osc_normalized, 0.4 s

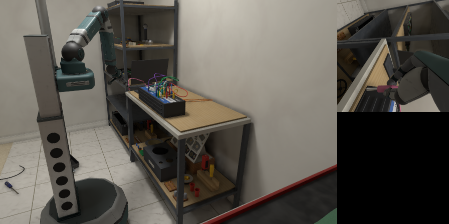R 441 349 917, 64 -3 -77, 12 99 7, 0, tips 12 36 124, 16 57 125, 7 45 63. Base. Camera 2 -1338 1339, 40 85 -35, 91 -42 0

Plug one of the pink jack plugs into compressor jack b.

[-0.036, -0.016, 0.573, -0.022, 0.169, -0.078, 1.00, 0.011, -0.006, 0.006, -0.004, 0.010, 0.009, 0.000, 0.000, 0.000, 0.000, 0.000, 0.000]
